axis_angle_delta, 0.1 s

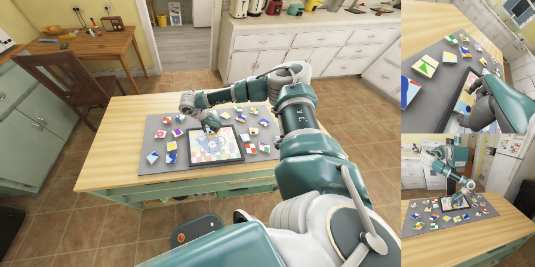R 498 -218 34, -3 2 -100, -22 -98 -1, 31, tips 15 16 124, 15 77 125, 6 45 62, -10 42 56, -22 41 51. Base. Camera 123 -28 581, 55 -19 -81, -33 -94 0

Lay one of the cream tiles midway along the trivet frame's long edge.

position: 0.0 0.0 0.0; gripper: 2.8; thumb: 0.0 -0.1 0.0; index: 0.0 -0.1 0.0; middle: 0.0 -0.1 0.1; ring: 0.0 0.0 0.0; little: 0.1 -0.1 0.1
base: 0.0 0.0 0.0
